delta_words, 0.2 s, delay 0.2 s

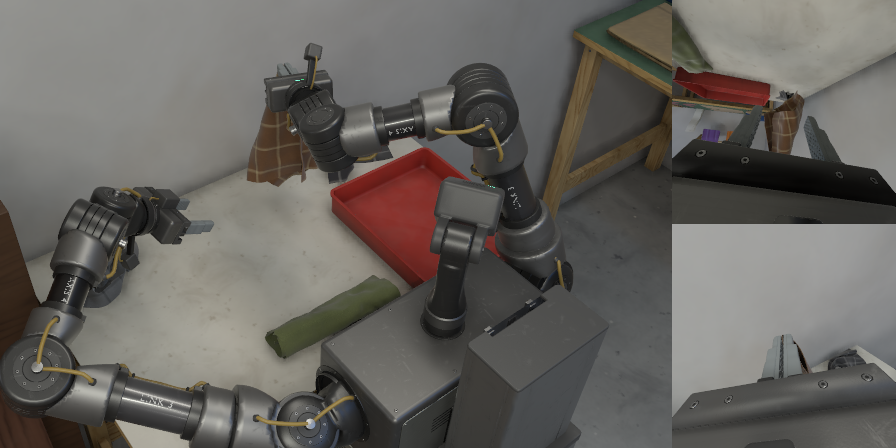R -65 841 1282, -29 19 94, 96 0 30, 2. L -224 1036 1100, 54 56 63, -71 -10 70, 59. Base. Camera 1212, 2 69 72, 100 -3 0

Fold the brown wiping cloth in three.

R right 9 away 3 tipnear 10 ccw 6 tipright 7 close 2 L right 0 B500500500
